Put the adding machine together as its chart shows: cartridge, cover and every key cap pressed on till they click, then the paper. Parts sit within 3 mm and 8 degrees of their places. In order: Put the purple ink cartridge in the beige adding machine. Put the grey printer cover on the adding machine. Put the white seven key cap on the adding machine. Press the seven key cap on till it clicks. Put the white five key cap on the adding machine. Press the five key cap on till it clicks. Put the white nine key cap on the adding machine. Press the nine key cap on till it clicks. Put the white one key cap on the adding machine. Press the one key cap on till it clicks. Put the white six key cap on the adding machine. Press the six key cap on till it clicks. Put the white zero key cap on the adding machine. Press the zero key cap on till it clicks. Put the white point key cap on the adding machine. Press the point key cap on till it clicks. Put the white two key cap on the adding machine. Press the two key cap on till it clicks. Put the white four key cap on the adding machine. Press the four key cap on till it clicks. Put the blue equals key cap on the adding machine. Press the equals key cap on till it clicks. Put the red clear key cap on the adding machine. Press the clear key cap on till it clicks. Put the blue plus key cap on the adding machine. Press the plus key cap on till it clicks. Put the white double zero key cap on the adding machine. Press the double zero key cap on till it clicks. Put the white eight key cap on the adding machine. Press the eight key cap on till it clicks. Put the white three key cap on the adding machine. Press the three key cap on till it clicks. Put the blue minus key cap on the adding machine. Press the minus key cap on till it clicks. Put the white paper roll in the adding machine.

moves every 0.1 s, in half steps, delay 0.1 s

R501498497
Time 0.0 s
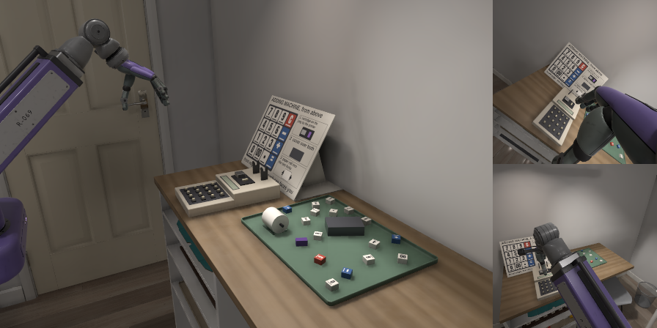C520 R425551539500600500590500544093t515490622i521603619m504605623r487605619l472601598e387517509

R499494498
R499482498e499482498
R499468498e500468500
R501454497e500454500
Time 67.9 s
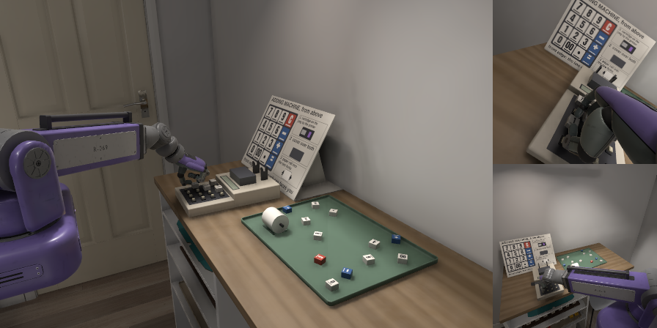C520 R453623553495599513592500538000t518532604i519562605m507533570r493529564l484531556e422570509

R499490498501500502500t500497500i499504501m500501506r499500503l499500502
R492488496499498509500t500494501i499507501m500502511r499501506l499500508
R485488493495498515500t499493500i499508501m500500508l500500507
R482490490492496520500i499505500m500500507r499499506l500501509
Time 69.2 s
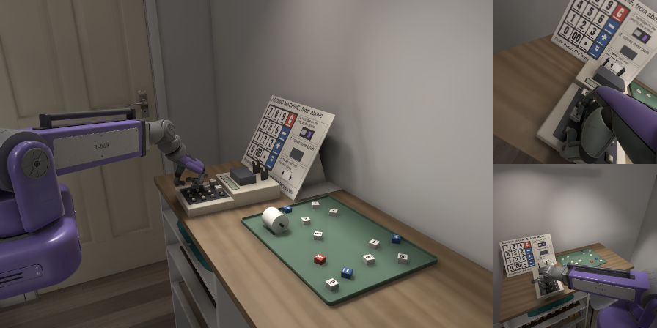C520 R449624552481598508591514540013t517524604i518568601m507536587r491531578l482532570e425567510

R495484498i498507507
R499474496i498507506
R502468495
R521474482500508500500i500498498
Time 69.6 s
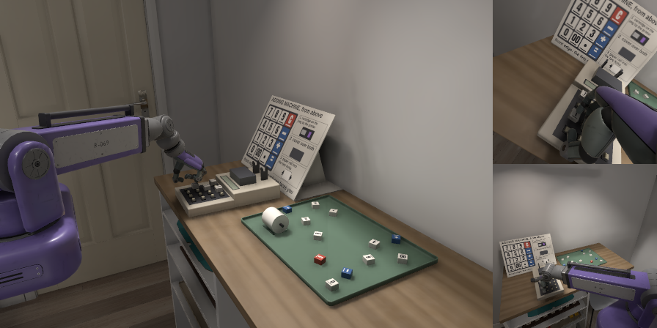C520 R449619551480598508590515540017t517524604i516575609m507536587r491531578l482532570e425563510

R549486464499520496500i501496497
R577494448497530497500
R595498431494538496500
R603500420494542496500i500499499
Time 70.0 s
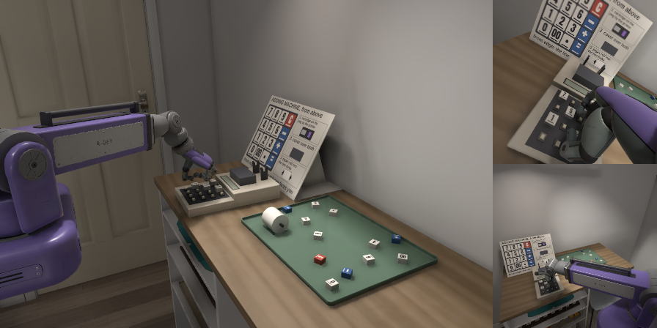C520 R463618542483598509597514521015t517524604i517572606m507536587r491531578l482532570e433562505

R602500409494542494500
R598498404494542494500
R592498400492544494500
R593498402492544494500
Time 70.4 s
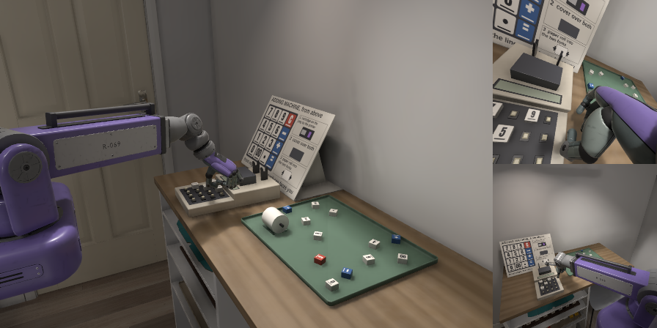C520 R483618523489599510599512491014t517524604i517571605m507536587r491531578l482532570e446562497

R599498406492542494500
R600498410492542496500
R601500412492544496500
R602500409490544497500
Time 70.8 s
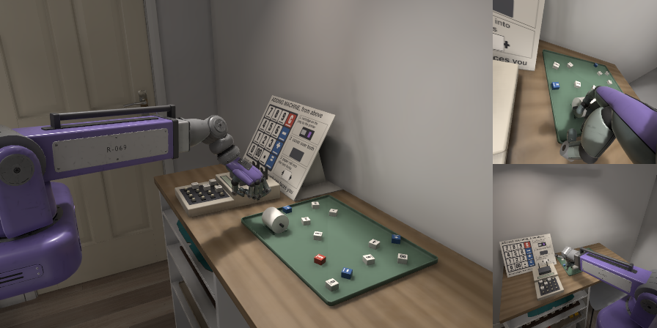C520 R507618502494600507590509457014t517524604i517571605m507536587r491531578l482532570e462563491

R602498409491542499500
R604498409491544499500
R603498411491544499500
R603498411489544500500
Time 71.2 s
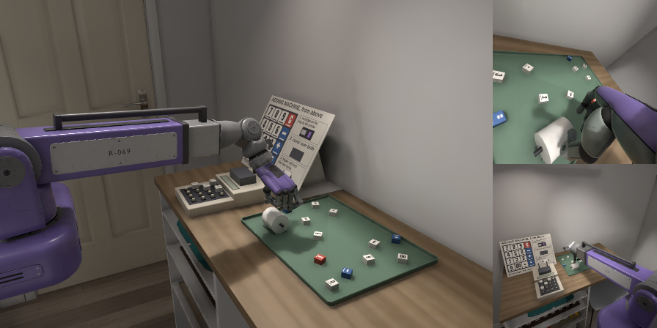C520 R525618486495600504575507435014t517524604i517571605m507536587r491531578l482532570e483563485

R603500411492542501500
R603500411492542501500
R603500411492544501500
R603514411492544503500
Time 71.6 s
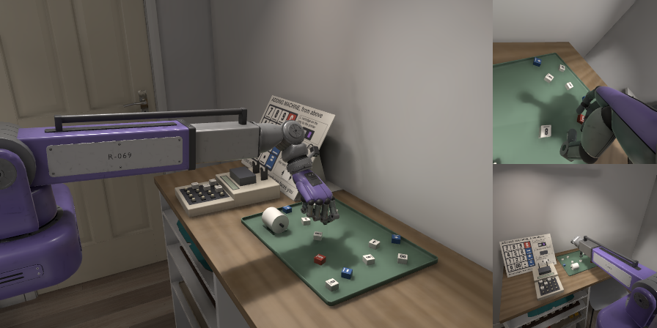C520 R549618465494600500548503413014t517524604i517571605m507536587r491531578l482532570e509564479

R603538411492542503500
R589554422492536503500
R567554443494528502500
R539540465496518499500
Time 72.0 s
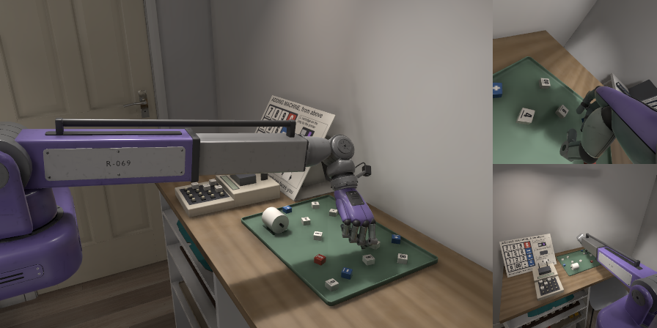C520 R565627452491600499528501404014t517524604i517571605m507536587r491531578l482532570e534573471

R514518485
hold
hold
R500498500
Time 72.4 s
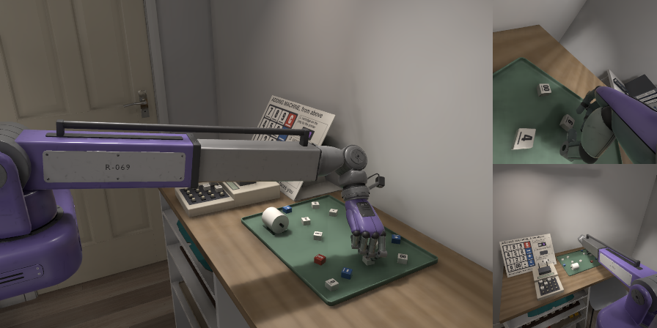C520 R567630450492600498525500403014t517524604i517571605m507536587r491531578l482532570e536576470

hold
hold
R502508499t500503500i500497500
R504518501t501505500i501495500
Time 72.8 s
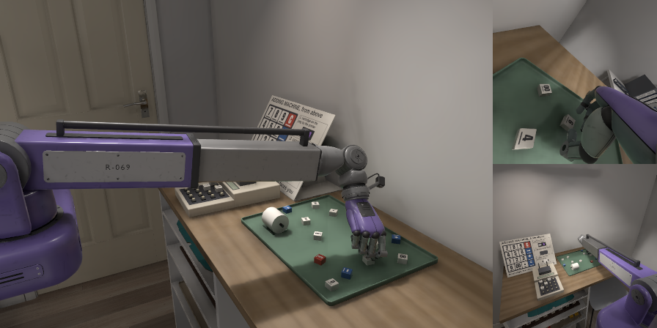C520 R567631451492600498525500403012t517525604i517570605m507536587r491531578l482532570e537576470

R503516501
Rt500503500i501495499
Rt500502500i501495499
Rt500502500i501495499
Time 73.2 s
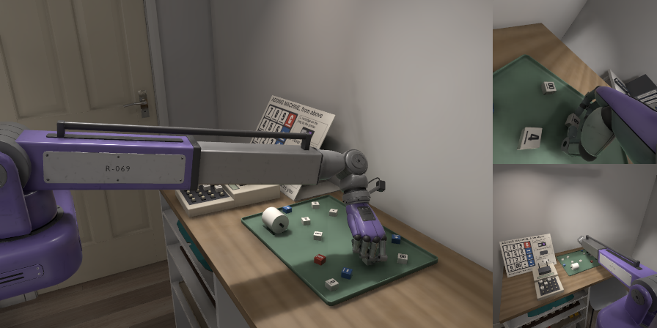C520 R567633451492600498525500403005t518530604i518564605m507536587r491531578l482532570e537578471

Rt500502500i500495499
Rt500499500i500499500
Rt500502499i500498499m500499498r500499497l501500499
Rt500503498i500497498m500498496r500499496l502499496
Rt500505498i500496498m500498496r500499496
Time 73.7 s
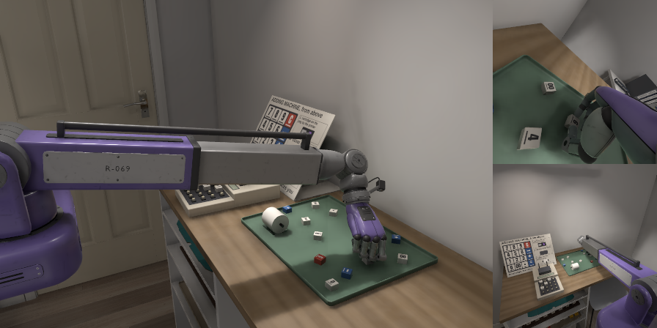C520 R567633451492600498525500403003t518531604i518562604m507536585r491531576l482532569e537578470

R499496498i501495498m500498496r500499496l502499496
R499490498m500498496r500499496l501500497
R496482499500498500500m500498496r500499496l501500497
R485470512502488499500t500503498i501495498m500499496r500499496l501500497
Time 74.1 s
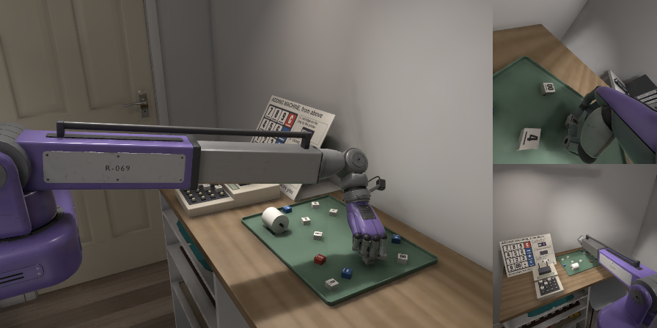C520 R567631451492600497526500403000t518532604i519562605m507533580r492530572l483531564e537577470

R469456526502472499500m500499496r500499496l501500497
R446436546501452497500i501494497m500499496r500499496l501500497
R427424564501434496500m500499496r500499496l500500497
R417438571503426497500m500499496r500499496
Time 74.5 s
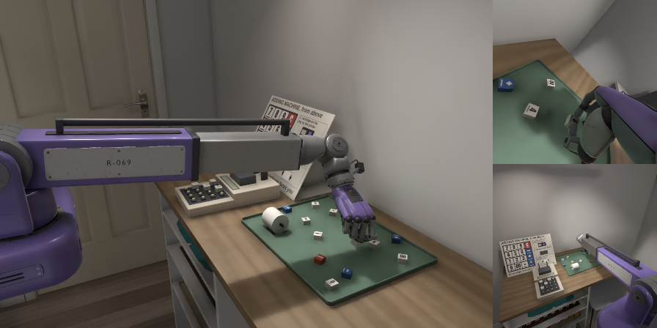C520 R555617462495600496561500420000t518533604i519562605m507532574r492528568l483530559e519566474

R416462574503424497500
R418484573505424496500m500500497r500500497l501501499
R418494573506424498500
R417498571506424500500
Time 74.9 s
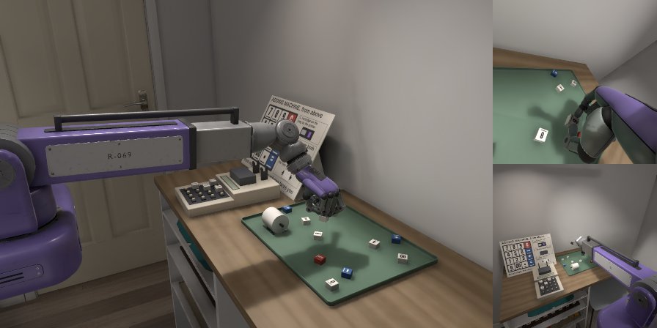C520 R540614476498600496590500457000t518533604i519562605m507531571r492528565l483531557e492562475

R419500573506424500500m500501498r500501498
R419500573506424500500
R418500573506422500500
R419500571507424502500
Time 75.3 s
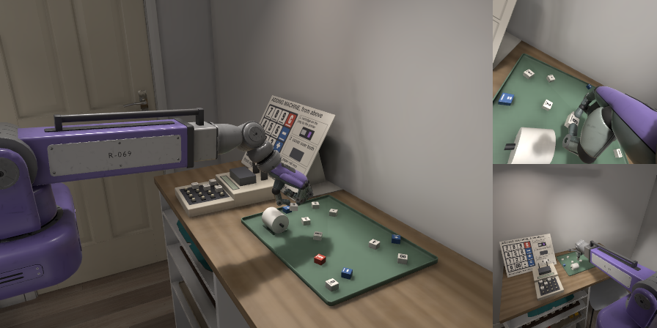C520 R523614491501600498599500511000t518533604i519562605m507532569r492529565l483531557e474561473

R419500573508424504500
R423500576508422504500
R426500579508422504500
R423500576506422506500
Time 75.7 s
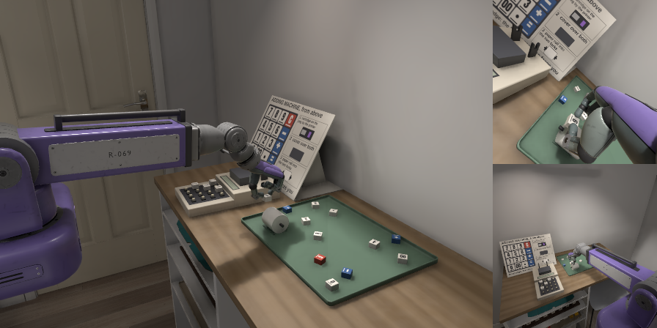C520 R507614507500600501578500562000t518533604i519562605m507532569r492529565l483531557e466561473

R417500571505424507500
R415498572505422507500
R418498573505422507500
R420500574505422509500
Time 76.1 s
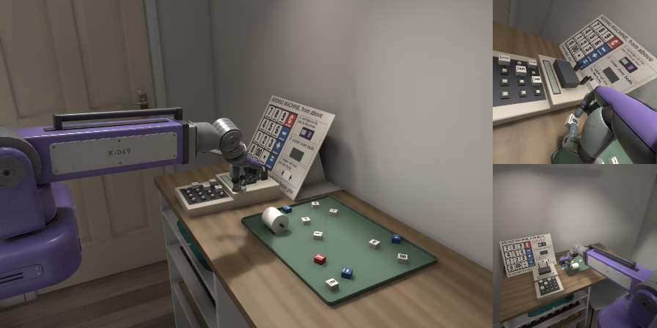C520 R489614522497600500534501594000t518533604i519562605m507532569r492529565l483531557e465561480

R422500574503424509500
R422502574503424508500
R424508573501426508500
R438522558501440508500
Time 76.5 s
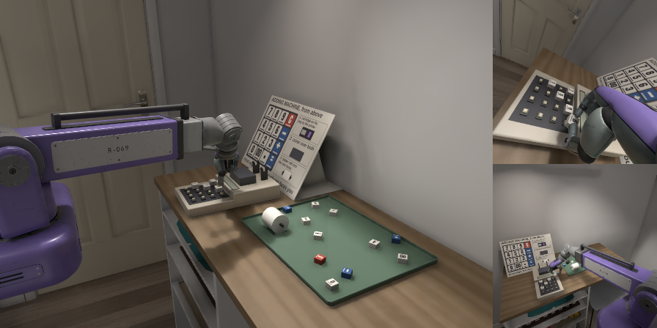C520 R473615537493600498481501598000t518533604i519562605m507532569r492529565l483531557e467562495

R459532540500458506500
R479524518501478504500
R494510506
hold
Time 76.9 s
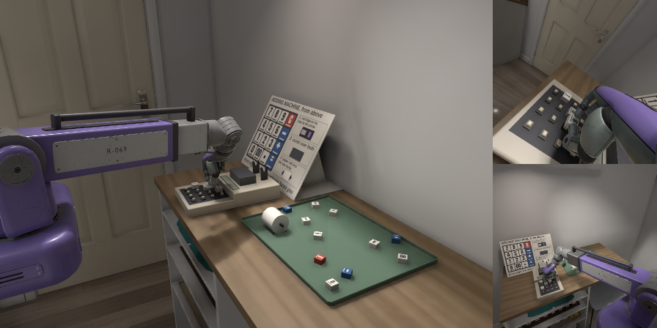C520 R467620543492600496462500593000t518533604i519562605m507532569r492529565l483531557e467567502

hold
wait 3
R501498496
hold
hold
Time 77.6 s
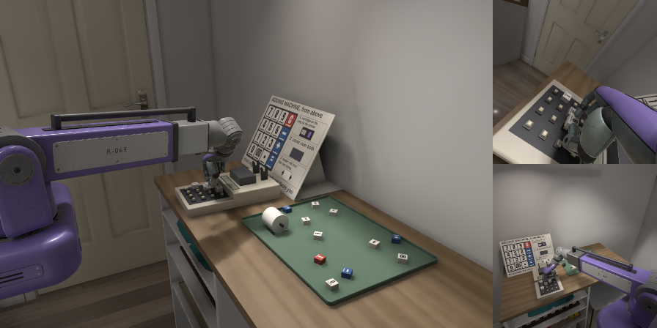C520 R467620543491600496462500593000t518533604i519562605m507532569r492529565l483531557e468567502

hold
R499506496503502497500t498502498r499500498
R497512497505504496500
R497514497
R499512498
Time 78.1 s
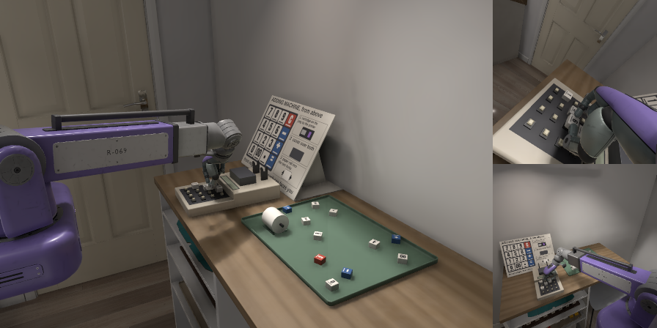C520 R467622543493600499464499593000t517533604i519562605m507532569r492528564l483531557e466569501

R501508497
R499504498
R499506498
R499506498
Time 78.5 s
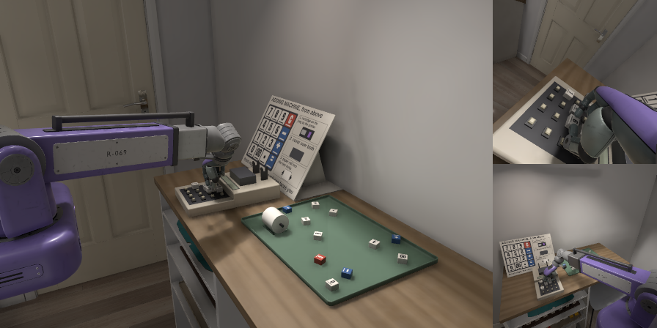C520 R467624542493600499464499593000t517533604i518562605m507532569r492528564l483531557e466570501

hold
hold
Rt500501499i501497498r500500499l500499500
R499498498t500501500i500500501r500500499l499500500
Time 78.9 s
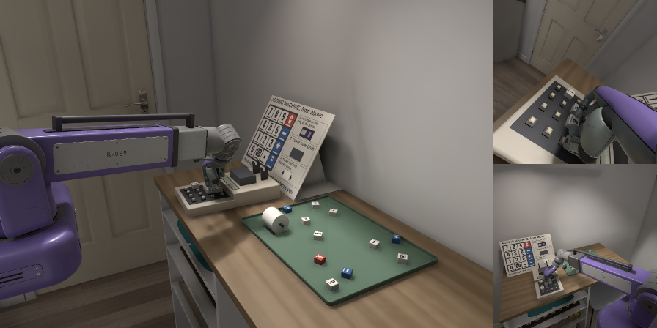C520 R467624542493600499464499593000t517533604i519562605m507532569r492528564l483531557e466570501

R499496498t500499500i500501500r500500501l500501500
R499494498r500500501l501501500
R499492498t500498500i500502500r499500500l501500500
R501488496499500498500t500497500i499504501m500500505r500500503l500500502
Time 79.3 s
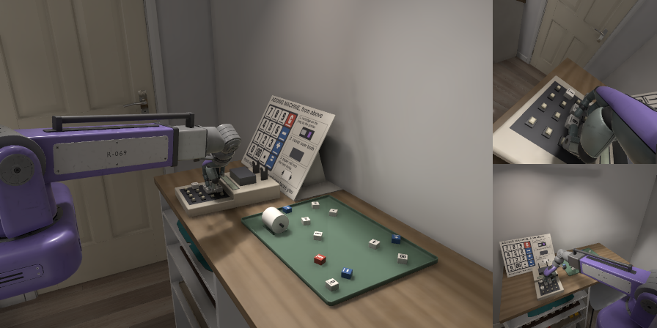C520 R467624543493600499464499593001t517532604i519563605m507532569r492528565l483532557e466570501

R503488490492500496500t500494502i499507501m500502509l500499506
R507488483485498495500t500493500i499507500m500502509r500502509l500500510
R507492478480498492500m499503509l500500506
R505498479480498492500t500498499m499502508r500501505l500500506
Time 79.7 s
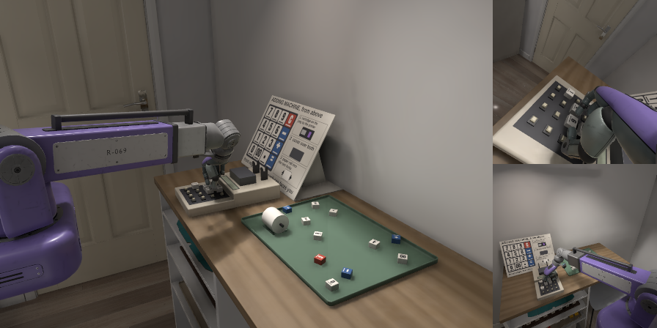C520 R468622540496600492463506593012t517525605i518570606m507534578r492529572l483531564e466566502

R504516486m499502507r500501503l500500505
R502530493496500499500m500501503r500501503
R501526497m500501502
Ri499502503l500501502
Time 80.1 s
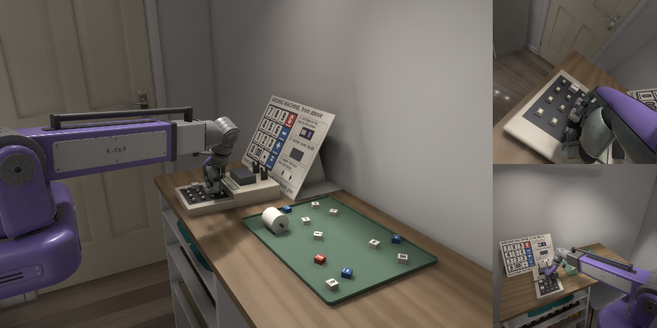C520 R468624538498599485463513592014t517524604i518569602m506536586r492531577l482531569e466568504

hold
R502514493i498504506
Ri498505507l500501501
R502504493i498506508
R502486493
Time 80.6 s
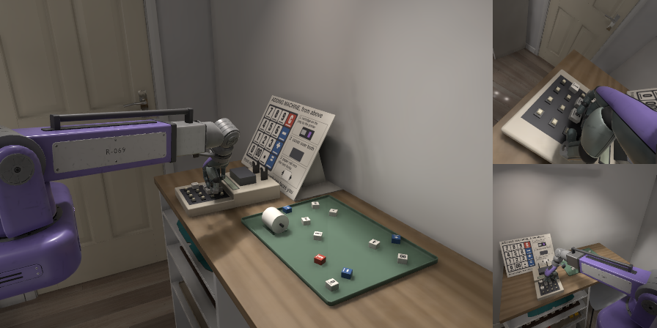C520 R468624539498599485463513592013t517524604i518568602m506536586r492531578l482532570e466567504

R505474490i498507507
R509468484i498505504
R525472462501498497500i500499499
R545486429503498497500i501496496
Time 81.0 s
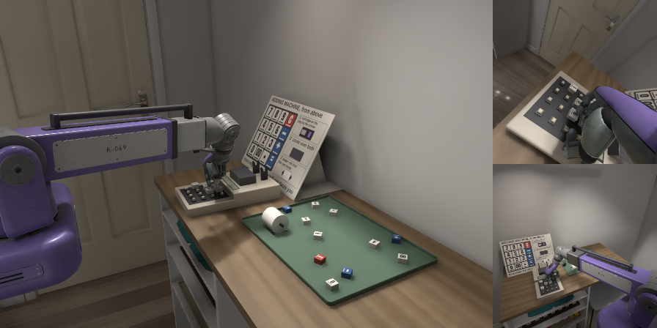C520 R470619536499599485463514592017t517524604i516575610m506536586r492531578l482532570e467563500

R562496404506498498500
R568498392506496498500
R572498386505496496500
R573500388503496497500
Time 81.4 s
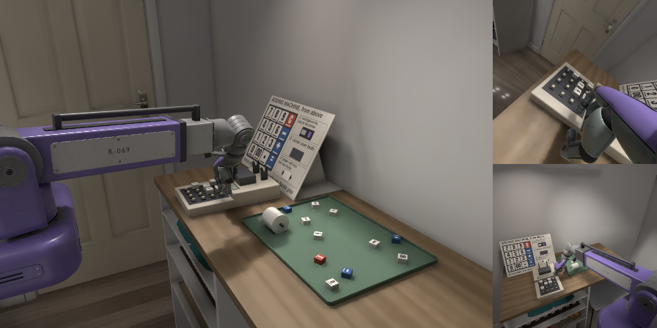C520 R483618517501599489461510592015t517524604i517571606m506536586r492531578l482532570e477563481

R573500388503496497500
R573500388503496497500
R572498386503496497500
R574498385503496497500
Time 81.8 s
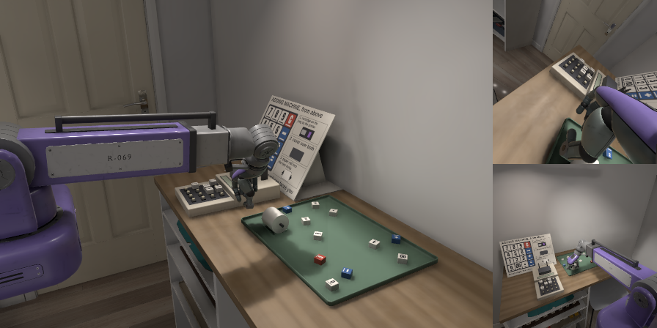C520 R498618494503600493459508591015t517524604i517571606m506536586r492531578l482532570e490563461

R575498387505496496500
R575500387505496496500
R574500385504496499500
R573500388504496499500
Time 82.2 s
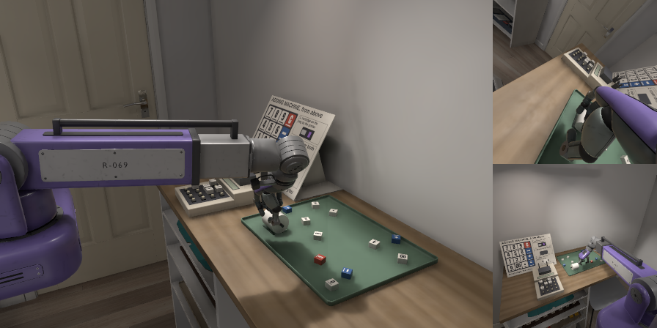C520 R514618470505600497457505590015t517524604i517571606m506536586r492531578l482532570e504564441

R573500388503496497500
R573500388503498497500
R575512387503498497500
R573536388503496497500
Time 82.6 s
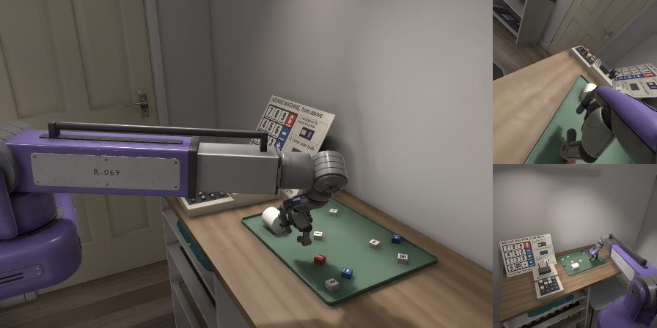C520 R529618447506600501455502589015t517524604i517571606m506536586r492531578l482532570e519566421

R563552402503496497500
R549554428503498497500
R529540456
R512520481
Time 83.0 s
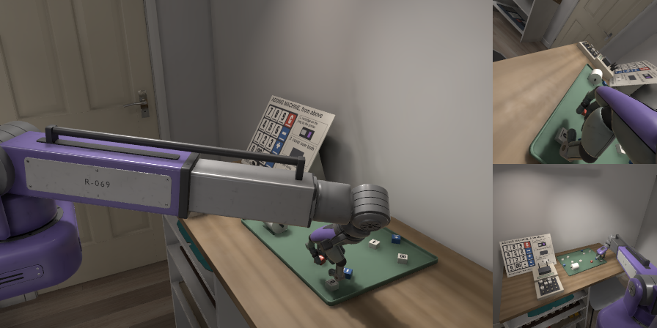C520 R541629430507600505453499588015t517524604i517571606m506536586r492531578l482532570e529575406

hold
hold
hold
hold
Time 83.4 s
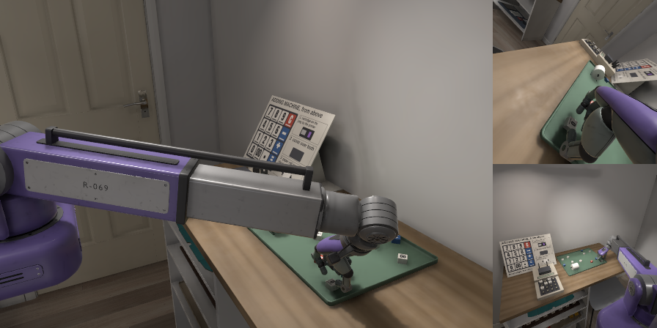C520 R542630428508600504453500588015t517524604i517571606m506536586r492531578l482532570e529575406

hold
R498498501
R497498503
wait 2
R499498498
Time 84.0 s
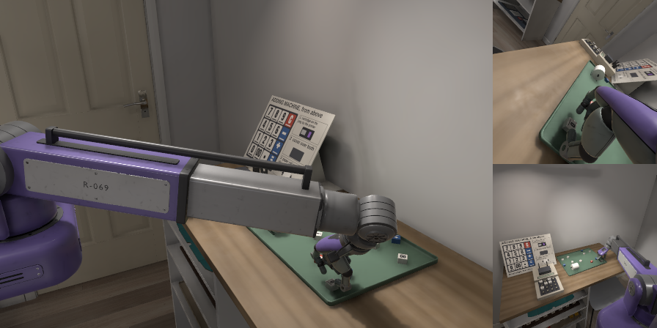C520 R542630429508600504453500588015t517524604i517571606m506536586r492531578l482532570e529575407

hold
R499500498i501498500
R502510499t500504500i501495499
R504518501i500495499
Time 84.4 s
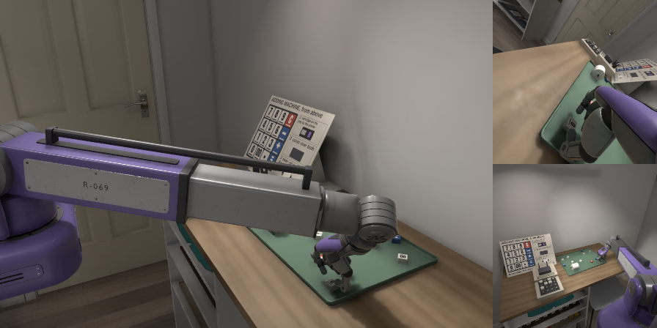C520 R542631429508600504453500588013t517525604i518569606m506536586r492531578l482532570e529576406

R503514501t500504500i500495499
R500504500t500503500i500495500
Ri501495500
Rt500502500i501495499
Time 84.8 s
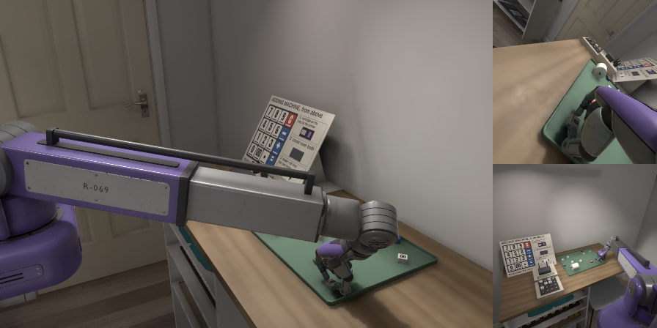C520 R542633429508600504453500588005t517529604i518563605m506536586r492531578l482532570e530578407

Rt500503500i501495499
Rt500500499i500499499
Rt500502498i500497498m500499498r500500498l501500499
Rt501503498m500498496r500499496l501499496
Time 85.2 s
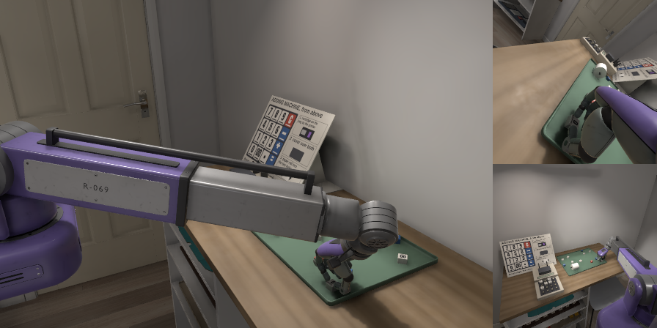C520 R542633429508600504453500588004t517530604i519561604m506536586r492531578l482532570e530578407

Rt501504498i501496498m500498496
Rt500504499m500498496r500499496l501499496
R500492500i501495498m500498496r500499496l501500496
R497482503i501494498m500499496r500499496l502500496
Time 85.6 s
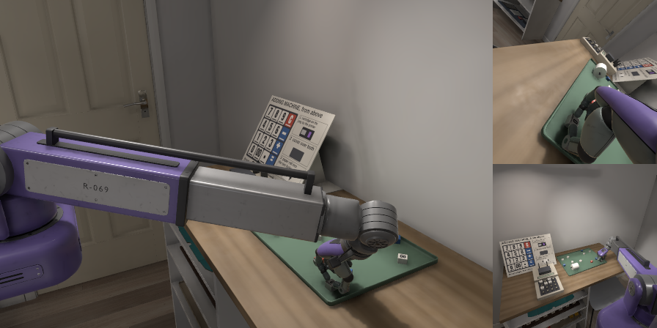C520 R542632429508600504453500588000t518532604i519561604m506534581r492530573l483531565e530577407

R485468518501500502500m501499496r500499496l501500496
R468454536t500503497m501499496r500499496l501500496
R446440565499500503500m500499496r500499496l500500496
R430434590497502503500m500499496r500499496
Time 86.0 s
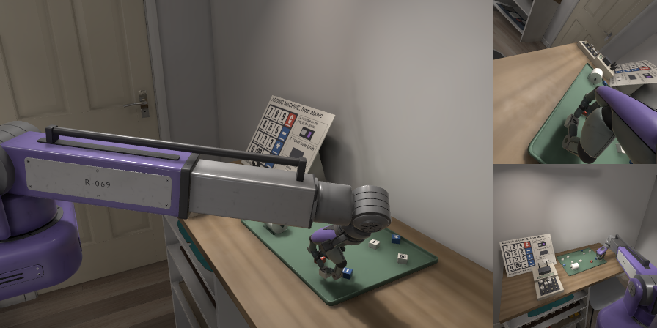C520 R537623436507600504453500588000t519532605i519561605m507532576r492529568l483531559e524570413

R418450605498502505500t499503497m500499496r500500496l500500498
R416474606499502504500
R418492605499504504500m500500497r500500497
R420498604499504504500
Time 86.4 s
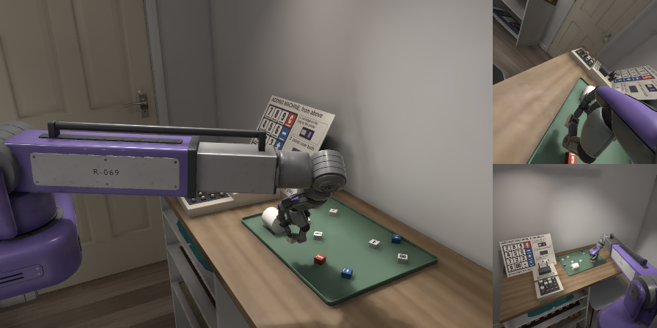C520 R520617458505600501455501589000t519533604i519562605m507532572r492528565l483531557e508563432

R418500605500502506500
R418500605500502506500
R418500605499502504500
R418500605501502504500
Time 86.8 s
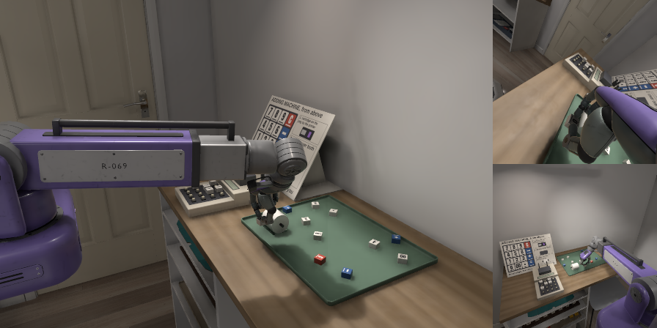C520 R502617480501600499457501590000t518533604i519562605m507532571r492528565l483531557e493563450

R418500605502504506500
R420500604500504506500
R419498607
R419498607501502504500
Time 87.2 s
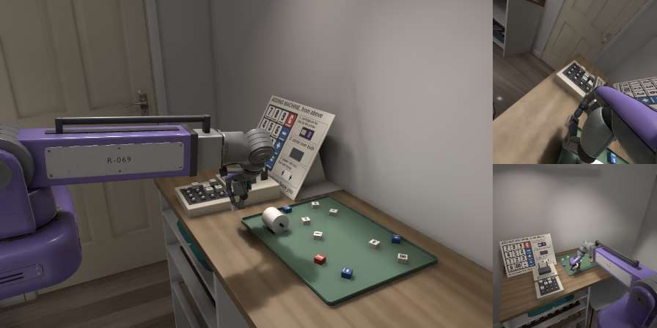C520 R485617502498600498459501591000t518533604i519562605m507532570r492528565l483531557e479563468

R418498605501502504500
R420500604500504506500
R420500604
R420500604499502504500
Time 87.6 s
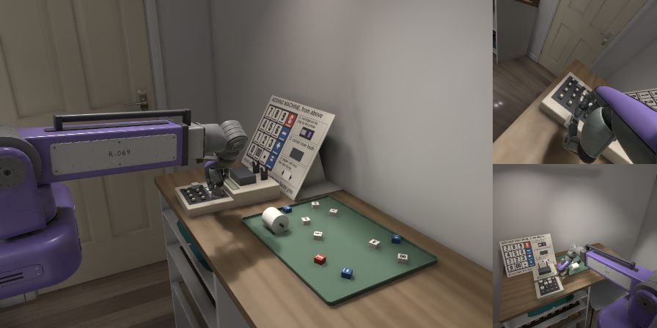C520 R468617524495600497460501592000t518533604i519562605m507532570r492528565l483531557e466564485

R419500607499502504500
R422498604502504506500
R429498593502504506500
R442500575
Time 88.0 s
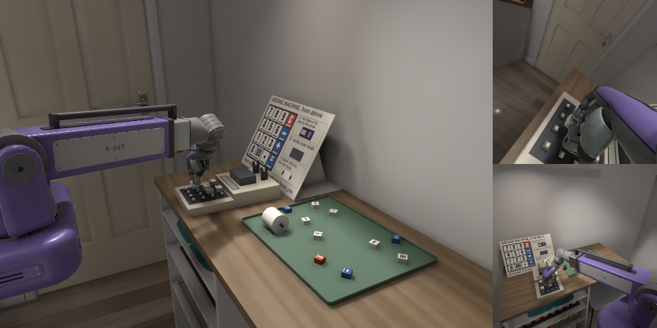C520 R450617547492600495462501593000t518533604i519562605m507532570r492528564l483531557e454564503

R466510548
R486520520
R497516503
hold
